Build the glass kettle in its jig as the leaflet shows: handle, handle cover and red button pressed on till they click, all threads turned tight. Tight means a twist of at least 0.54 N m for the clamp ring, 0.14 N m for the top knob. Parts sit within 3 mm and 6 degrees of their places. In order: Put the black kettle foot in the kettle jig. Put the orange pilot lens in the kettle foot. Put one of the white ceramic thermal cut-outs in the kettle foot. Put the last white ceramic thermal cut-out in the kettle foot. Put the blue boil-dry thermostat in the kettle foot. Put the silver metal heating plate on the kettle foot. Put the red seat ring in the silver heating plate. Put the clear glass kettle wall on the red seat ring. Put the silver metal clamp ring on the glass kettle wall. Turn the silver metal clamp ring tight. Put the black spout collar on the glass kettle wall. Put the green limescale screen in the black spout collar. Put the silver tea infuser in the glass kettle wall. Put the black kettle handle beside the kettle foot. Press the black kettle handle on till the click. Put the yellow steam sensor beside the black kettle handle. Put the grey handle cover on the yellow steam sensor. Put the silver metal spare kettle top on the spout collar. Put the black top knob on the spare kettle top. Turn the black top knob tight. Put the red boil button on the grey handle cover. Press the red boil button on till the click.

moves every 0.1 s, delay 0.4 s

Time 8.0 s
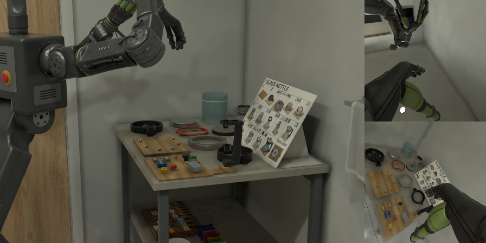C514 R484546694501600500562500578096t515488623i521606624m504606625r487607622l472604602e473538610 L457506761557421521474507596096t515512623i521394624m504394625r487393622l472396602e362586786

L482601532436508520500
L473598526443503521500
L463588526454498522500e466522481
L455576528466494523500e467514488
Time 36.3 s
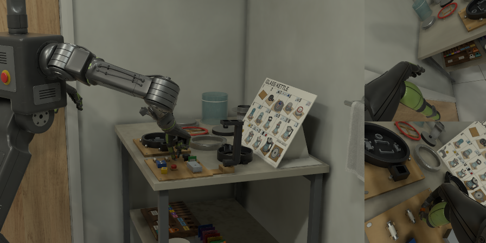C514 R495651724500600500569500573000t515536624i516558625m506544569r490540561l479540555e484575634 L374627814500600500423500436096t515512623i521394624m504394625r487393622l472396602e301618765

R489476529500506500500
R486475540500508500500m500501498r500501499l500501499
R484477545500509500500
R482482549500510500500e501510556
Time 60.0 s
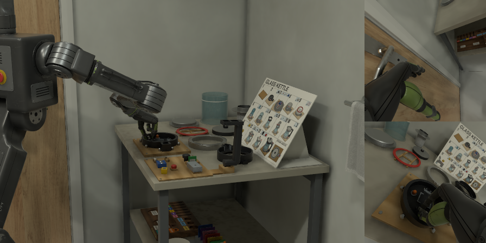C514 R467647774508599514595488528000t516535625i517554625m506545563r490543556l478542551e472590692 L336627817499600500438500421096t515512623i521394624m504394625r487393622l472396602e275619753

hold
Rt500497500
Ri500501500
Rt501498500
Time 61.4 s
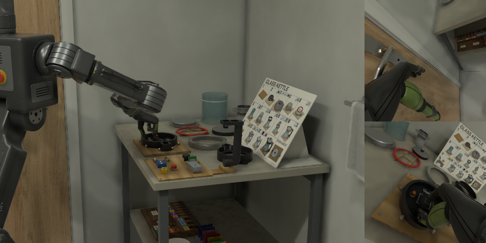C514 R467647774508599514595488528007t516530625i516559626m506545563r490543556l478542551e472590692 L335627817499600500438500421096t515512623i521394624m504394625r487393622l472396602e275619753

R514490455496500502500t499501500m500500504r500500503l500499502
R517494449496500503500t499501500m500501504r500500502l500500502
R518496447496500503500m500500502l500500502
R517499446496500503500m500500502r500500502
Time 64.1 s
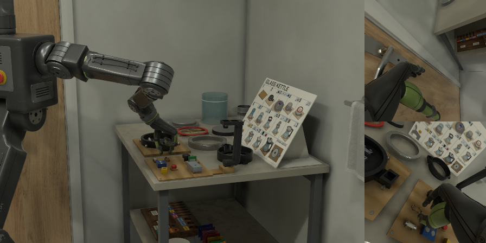C514 R485647722500600500596500528009t515529625i515564626m506544574r490540566l478539560e480566647 L336627816499600500438500421096t515512623i521394624m504394625r487393622l472396602e275619754

R499501499
hold
hold
R499498501
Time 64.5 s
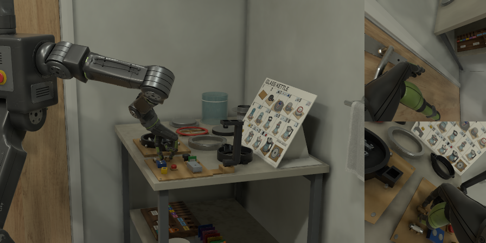C514 R486652723500600500596500528009t515529625i515564626m506544574r490540566l478539560e480569650 L336627816499600501438500421096t515512623i521394624m504394625r487393622l472396602e275619754

R498498501t500506500i501494500
hold
R499499500t500506500i500496500
Rt500506500i500500499
R498499500t500503500
Rt500504498i501492498
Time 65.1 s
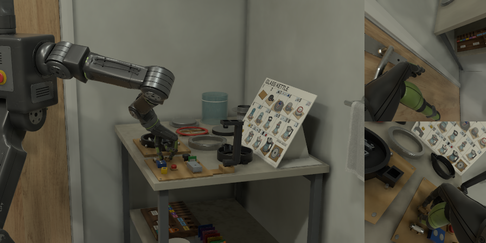C514 R486652723500600500596500528008t515530625i515563626m506544574r490540566l478539560e480570650 L336627816499600500438500421096t515512623i521394624m504394625r487393622l472396602e275619754

Rt501507497i502486497m500500497r500500497l501501498
Rt501510496i502483495
Rt502510497m500500497r500500497l501501497
R497499501500500500500i502489496m500500497r500500497l501500497
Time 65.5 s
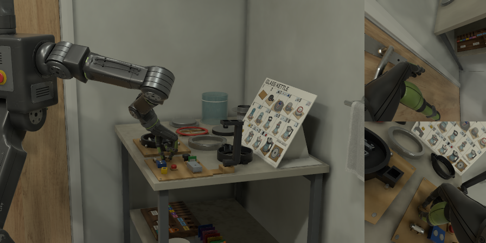C514 R485652723500600500596500528002t515536625i515563626m506544574r490540566l478539560e480570650 L336627816499600500438500421096t515512623i521394624m504394625r487393622l472396602e275619754

Rt501503499i501496499m500500497r500500497
Rt500501500i500498500m500500497r500500497l500500498
Rt500499502i499505502m500500505r500500505l500500504
R498499502t500500502
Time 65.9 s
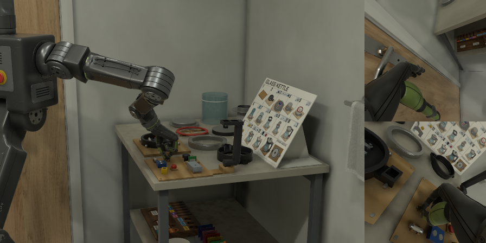C514 R486652723500600500596500528000t515542623i517553624m506544571r490540563l479540558e480570650 L336627816499600500438500421096t515512623i521394624m504394625r487393622l472396602e275619754

R497494501t500501501
R496489500t501499500i500501500l500500501
R493484497t501497500i500501500
R488482493t500492500i499504500
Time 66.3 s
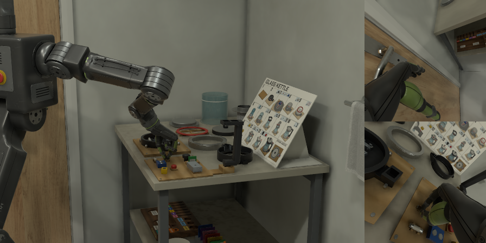C514 R486652723500600500596500528000t515541623i516554625m507544569r490540561l479539556e480570650 L336627816499600500438500421096t515512623i521394624m504394625r487393622l472396602e275619754

R481485488t500489500i499507500
R478491486
R481495488
R486496492
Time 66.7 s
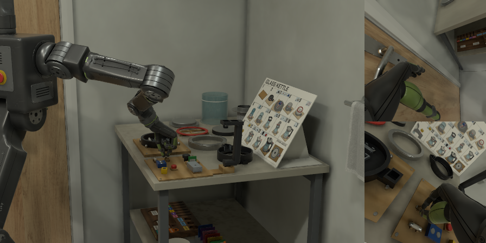C514 R484648723500600500596500528000t515541624i516557625m507544574r490540566l479539560e480568649 L336627816499600500438500421096t515512623i521394624m504394625r487393622l472396602e275619754

R492497496
hold
hold
hold
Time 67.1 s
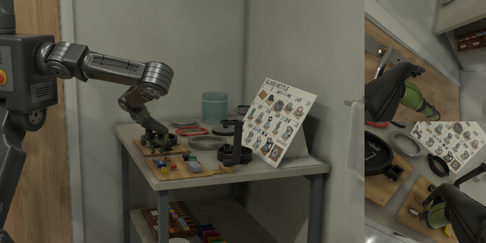C514 R476644718500600500596500528008t515531624i515563625m507544574r490540566l479539560e480566646 L336627816499600500438500421096t515512623i521394624m504394625r487393622l472396602e275619754

R500504502
R501510505500501500500
R501514506
R501515506e502508509
R501513503e501505508
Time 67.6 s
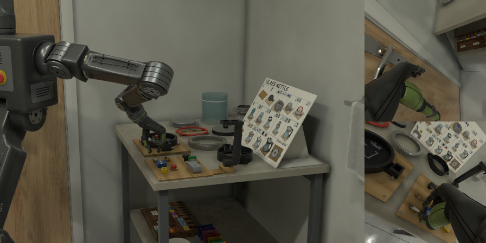C514 R475644717500600500596500528008t515530624i515563625m507544574r490540566l479539560e479565646 L336627816499600500438500421096t515512623i521394624m504394625r487393622l472396602e275619754

R500510501
hold
R499501499
hold
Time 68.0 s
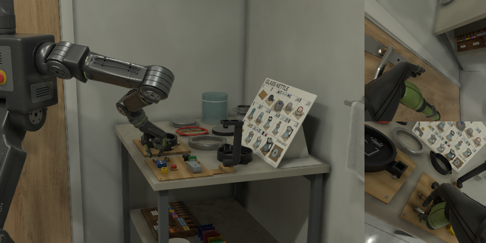C514 R475649719500600500596500527008t515530624i515563625m507544574r490540566l479539560e480569649 L336627816499600500438500421096t515512623i521394624m504394625r487393622l472396602e275619754

hold
R499498500
R499498501t500505500i501496500
hold
Ri501496500
Rt500504500i500496500
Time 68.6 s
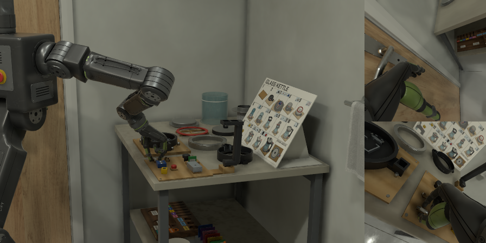C514 R475652720500600500596500527008t515530624i515563625m507544574r490540566l479539560e480570651 L336627816499600500438500421096t515512623i521394624m504394625r487393622l472396602e275619753

Rt500499500i500496500
Rt500502499i500498499
Rt501505498i501495498m500500497r500500497l500500498
Rt501505498i501497498
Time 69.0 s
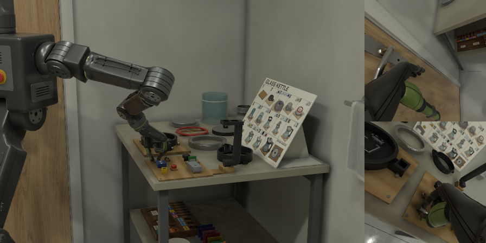C514 R475652720500600500596500527003t515534624i516560625m507544574r490540566l479539560e480571651 L336627816499600501438500421096t515512623i521394624m504394625r487393622l472396602e275619753

Ri501496499m500500497r500500497l501500497
Rm500500497r500500497
Rt500503500m500500497l501500498
Ri500496499m500500497r500501498l500500498
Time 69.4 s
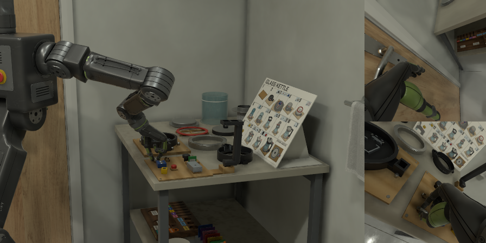C514 R476652720500600500596500527000t515536623i516558625m507544573r490540565l479539559e480571651 L336627816499600500438500421096t515512623i521394624m504394625r487393622l472396602e275619753

Rt500504499i500495498m500500497r500501498
Rt501506499i501493498m500500497r500501497l500501498
Rt501507498i501492497m500500497l500501498
R499498500t501508497i501491497m500500497r500501497l500501498
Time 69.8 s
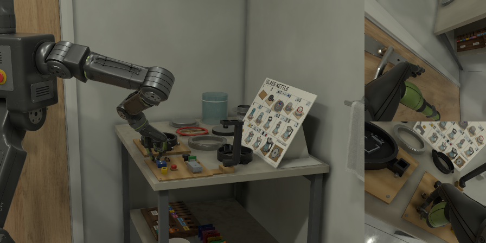C514 R476652720500600500596500527000t515537623i516557625m507544569r490540562l479539556e480571651 L336627816499600500438500421096t515512623i521394624m504394625r487393622l472396602e275619753

R499491501m500500497l500501498
R500484503t501507498i501492498
R502479510t501503499i501496499r499501499
R503478518t501502500i500498500m500500501r499501500
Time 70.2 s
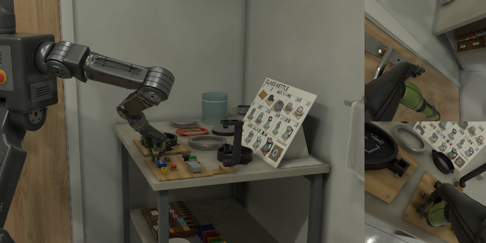C514 R475652720500600500596500527000t515538624i516556625m507544566r490541559l479540553e480571651 L336627816499600500438500421096t515512623i521394624m504394625r487393622l472396602e275619753

R506478531i500498499m500500502r500500501l500500501
R508479542t501504499i500497499
R509482549m500500502r500500502l501499502
R510487551
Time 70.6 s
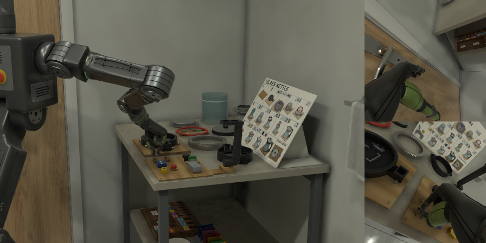C514 R476645723500600500596500527000t515538623i516556625m507544563r490542557l478541552e480569651 L336627816499600500438500421096t515512623i521394624m504394625r487393622l472396602e275619753

R510493552e499513545
R510499552501501500500i501496499e496512546
R509505551i501495499e493512546
R509510549t501505499i501494498r500500499
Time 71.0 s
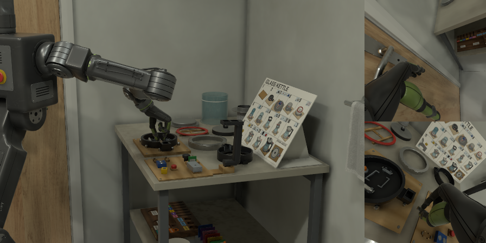C514 R480638741500600500596500527000t515538624i516556625m507544566r490542559l479541553e481574662 L336627816499600501438500421096t515512623i521394624m504394625r487393622l472396602e275619753

R508514544t501507498i501493497m500500499l500501499
R507514538501501499500t501508498i501493497m500500498r500501498l500501498
R505513525t501510497i501492497m500500497r500501498
R503511513i501491497r500501498l500501498
